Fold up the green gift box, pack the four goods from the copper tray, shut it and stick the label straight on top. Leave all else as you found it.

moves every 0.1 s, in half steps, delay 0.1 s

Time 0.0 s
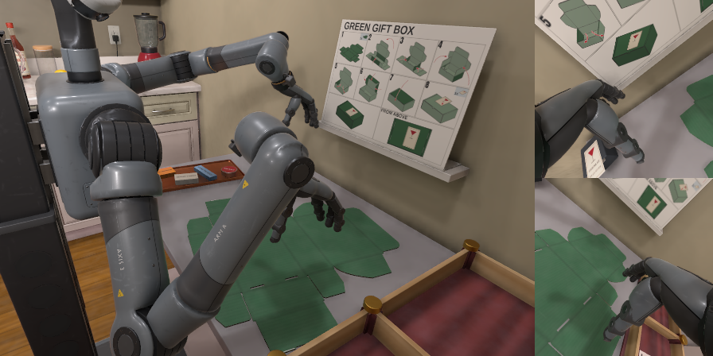C527 R520591377500600500583501556096t517487622i529606624m506607625r482607621e460613334 L527578492499600500416499445096t517513622i529394623m506393625r482393621e432543527

hold
R500496500 L500496500
R500488500e500488500 L500488500e500488500
R500478500e498476500 L500478500e500476500
R498468500e496466500 L498468500e500466500
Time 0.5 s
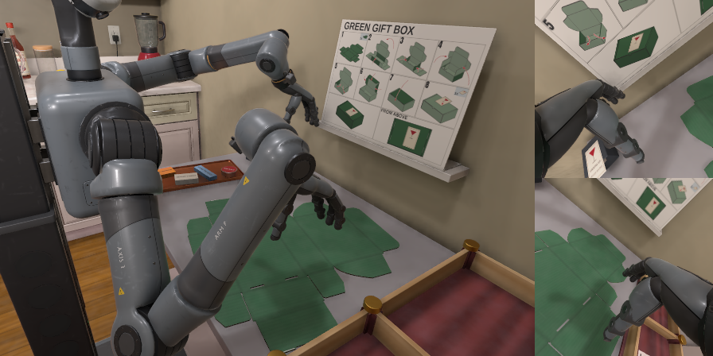C527 R521589377499600500583501556096t517487622i529606624m506607625r482607621e461612334 L527576492499600500416499445096t517513622i529394623m506393625r482393621e432542527

R498458500e502460500 L498458500e500460500
R500448500e510454499 L500448500e500454500
R500450500e508454499 L500450500e500456500
R500454500e504456499 L500454500e500458500
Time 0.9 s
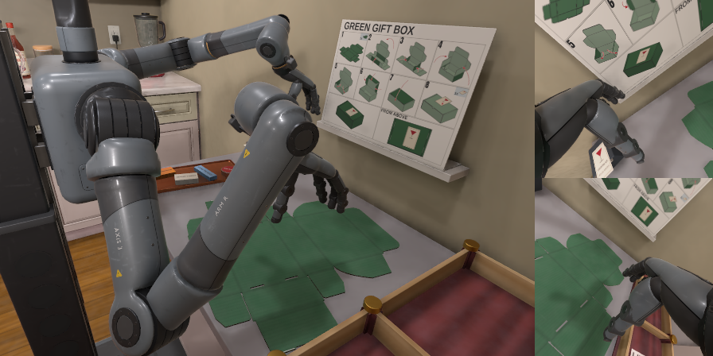C527 R520578377500600500583501556096t517487622i529606624m506607625r482607621e462601334 L527564492499600500416499445096t517513622i529394623m506393625r482393621e432531527

R500458500e502458500 L500458500e500458500
R500460500e500460500 L500460500e500458500
R500462500e498462502 L500462500e500460500
R500460500e498460500 L500460500e500460500
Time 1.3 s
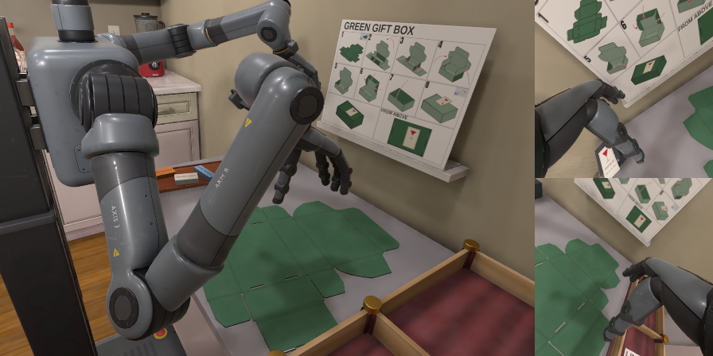C527 R520569377500600500583501556096t517487622i529606624m506607625r482607621e462594334 L527556492499600500416499445096t517513622i529394623m506393625r482393621e432524527

R498458502e500458500 L500458500e500460500
R498460500e500460500 L498458500e500460500
R500464500e498462502 L498464500e500462500
R500462500e498462502 L500464500e500462500
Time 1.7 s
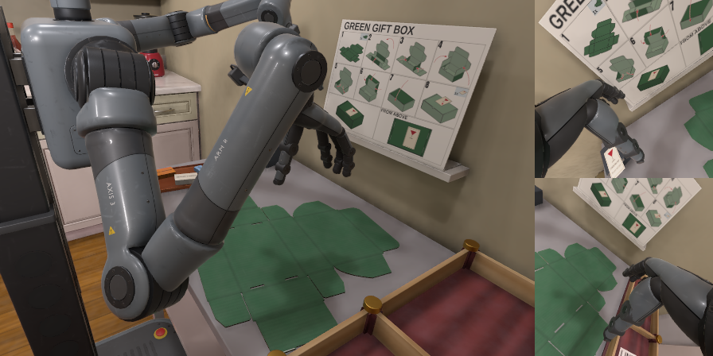C527 R520560377500600500583501556096t517487622i529606624m506607625r482607621e462583334 L527546492499600500416499445096t517513622i529394623m506393625r482393621e432513527

R500460500e500460500 L500460500e500460500
R500462500e498460500 L500460500e500460500
R500460500e498460500 L500460500e500460500
R500458500e500458500 L500460500e500460500
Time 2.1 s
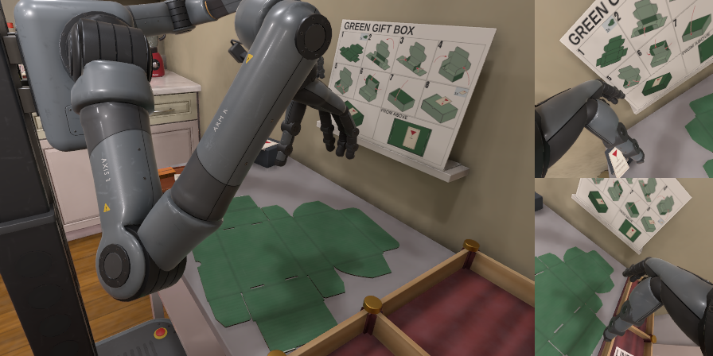C527 R520552377499600500583501556096t517487622i529606624m506607625r482607621e462576334 L527539492499600500416499445096t517513622i529394623m506393625r482393621e432506527

R500460500e498460500 L500462500e500460500
R500468500e490464501 L500468500e500462502
R498478500e486472502 L498478500e500472502
L498488500
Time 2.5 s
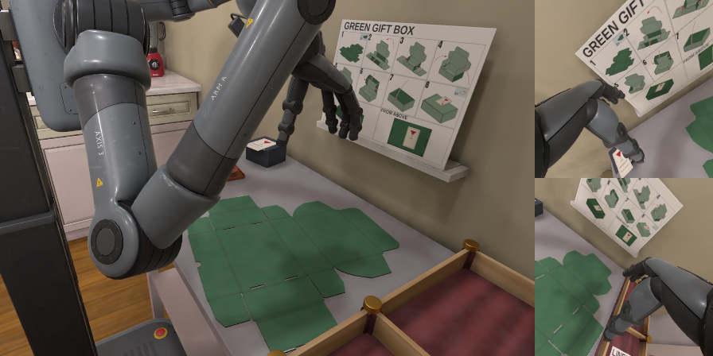C527 R520544377500600500583501556096t517487622i529606624m506607625r482607621e461567334 L527531492499600500416499445096t517513622i529394623m506393625r482393621e432497527

R500498500
hold
hold
R500498500
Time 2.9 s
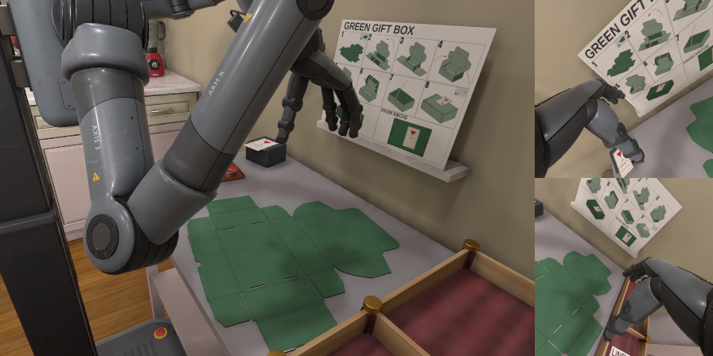C527 R521544377500600500583501556096t517487622i529606624m506607625r482607621e460566334 L527530492499600500416499445096t517513622i529394623m506393625r482393621e432496527

hold
R500498502 L500498504
R503498506 L501500506 B498500498
R507500509 L503500508 B497500495
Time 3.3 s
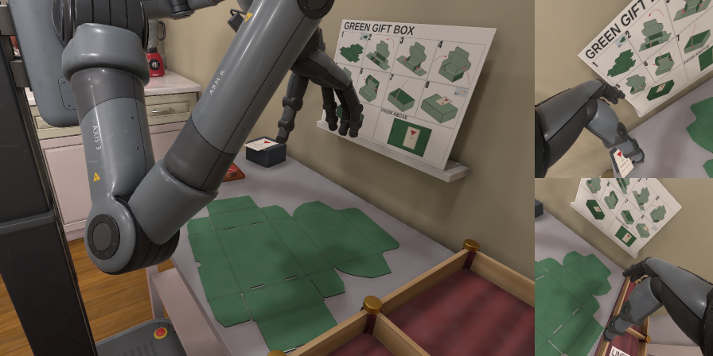C527 R521543378499600500583501556096t517487622i529606624m506607625r482607621e461566334 L527530493499600500416499445096t517513622i529394623m506393625r482393621e431496527

R509500507500498500500e513504512 L503500508500498500500 B496500493
R511498509e518506518 L505498511 B494500491
R514498518500498500500e522504519 L506500517500498500500 B492500489
R517498522500498500500e526502517 L505498523500496500500 B492500487
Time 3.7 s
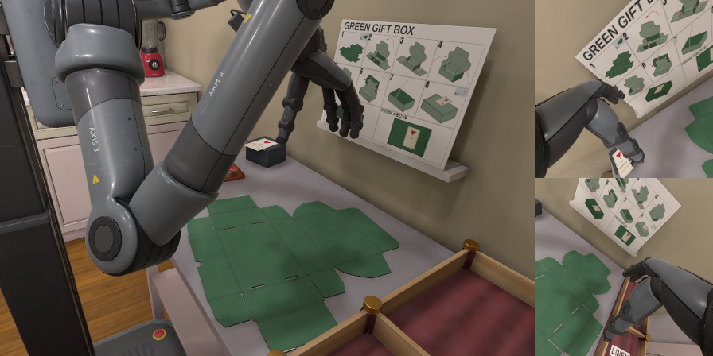C527 R520543376499600500584501555096t517487622i529606624m506607625r482607621e461566335 L528530491499600500416499446096t517513622i529394623m506393625r482393621e432496526

R519498527500496500500e530502520 L504498529500496500500 B491500486
R524500531500494500500e532502522 L504498533500496500500 B489500485
R528500536500494498500e533502524 L504500537500494500500 B488500484
R527498540500494498500e535500525 L503498541500494498500 B487500482
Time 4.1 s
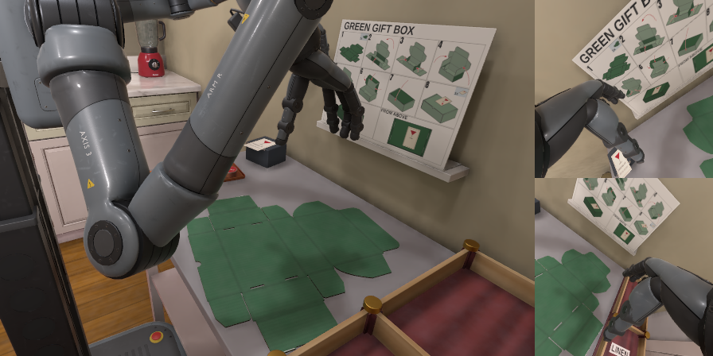C527 R520544375499600499584501554096t517487622i529606623m506607625r482607621e460567334 L529530489499600500415499447096t517513622i529394623m506393625r482393621e432496522

R529498542500494500500e537498525 L505498543500494498500 B487500481
R531498542500494500500e537496525 L504498547500492500500 B486500479
R535498547502492498500e537496525 L506500549500492500500 B485500478
R536500549502492498500e537494525 L506500551500492500500 B484500478
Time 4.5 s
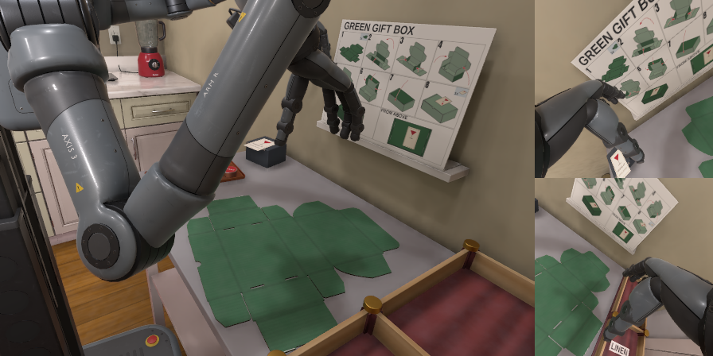C527 R520543373499600499585501553096t517487622i529606623m506607625r482607621e459566332 L530530488499600500415499447096t517513622i529394623m506393625r482393621e431496519

R536498551500492500500e537492527 L504500553502492500500 B484500478
R538498555500492500500 L501500557502492500500 B484500477
R538498555500492498500 L503500559500492500500 B484500476
R540500555500492498500 L505500559500492500500 B483500476
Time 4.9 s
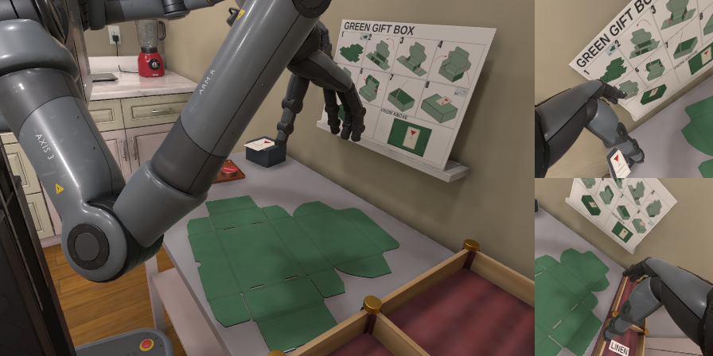C527 R520543372499600499585501552096t517487622i529606623m506607625r482607621e456563329 L531530487499600500414499448096t517513622i529394623m506393625r482393621e430496514

R540500555502490500500 L503498557500490500500 B483500476
R538498555502490500500 L501498557500490500500 B484500477
R538498555500492498500 L501498559500492500500 B484501477
R538500555500492498500 L501500561500492500500 B485501478
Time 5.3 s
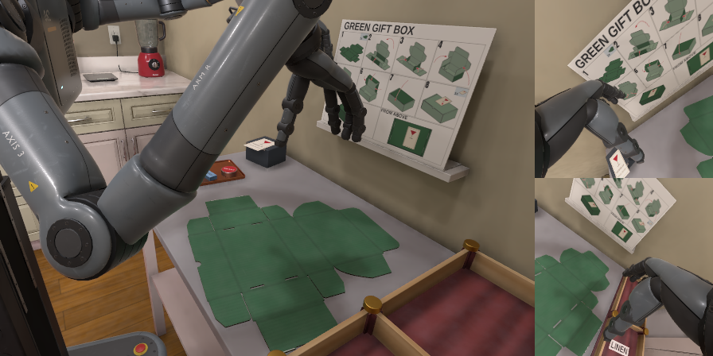C527 R520543372499600500585501553096t517487622i529606623m506607625r482607621e453561327 L531530486499600500414499448096t517513622i529394623m506393625r482393621e429496511

R536500555500490498500 L499500558500490500500 B485500479
R535500557500490500500 L499500558500490498500 B486500481
R534500555502492500500 L499500556500490498500 B486500481
R530498548502492498500 L500500550500492500500 B487500482
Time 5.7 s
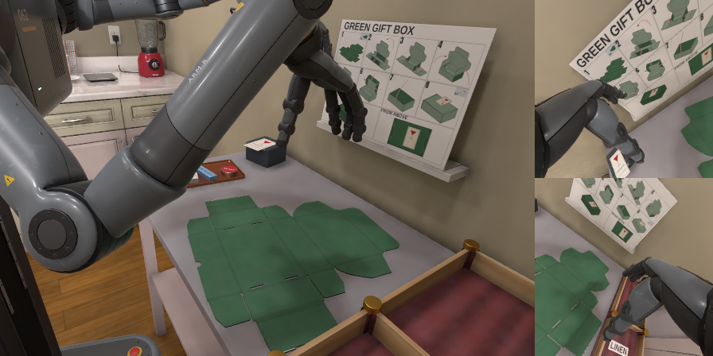C527 R521543373499600499585501553096t517487622i529606623m506607625r482607621e450557326 L531530487500600500415500448096t517513622i529394623m506393625r482393621e427496508

R527498544500492498500 L498500546500494500500 B488500483
R525500541500494500500 L497500542500494500500 B489500485
R523500539500494500500 L497500540500494500500 B491500487
R522500537500494498500 L497500540500494500500 B492500488
